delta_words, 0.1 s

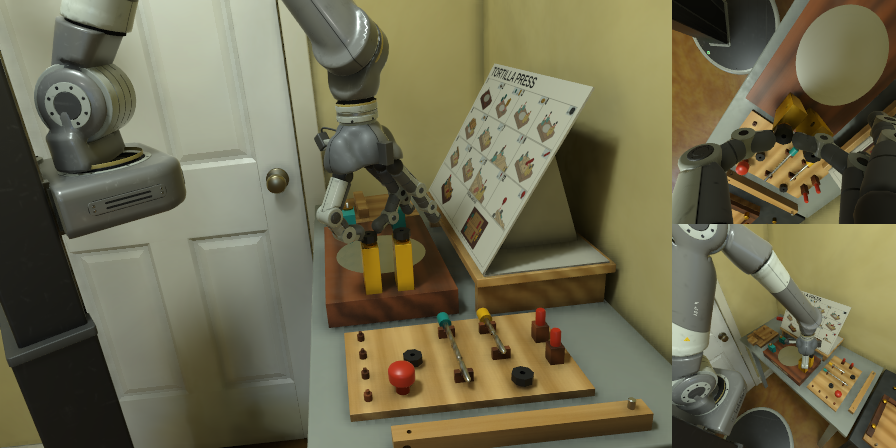R 16 313 747, 0 100 0, 81 0 59, 19, tips 0 -22 158, 30 112 166, 0 20 160, -30 112 167. Base. Camera 461, -4 36 93, 99 11 0

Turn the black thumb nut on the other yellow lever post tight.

R near 1 cw 28 close 15t500503499i500492505m500494497r500492505 B500500500
